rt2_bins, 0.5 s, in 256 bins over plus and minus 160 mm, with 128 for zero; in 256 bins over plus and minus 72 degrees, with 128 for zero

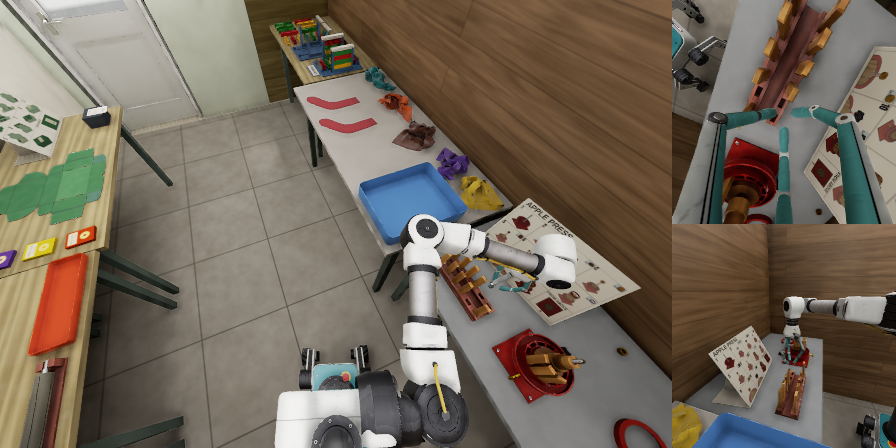R 377 -620 154, 0 0 -100, 30 -95 0, 28, tips 0 -20 199, 18 10 200, -17 10 199. Base. Camera 118 -11 1048, 52 -1 -85, -3 -100 0

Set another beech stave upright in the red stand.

0 142 132 94 128 128 129 215 128 128 128 128 128 128 128 128 128 128 128 128
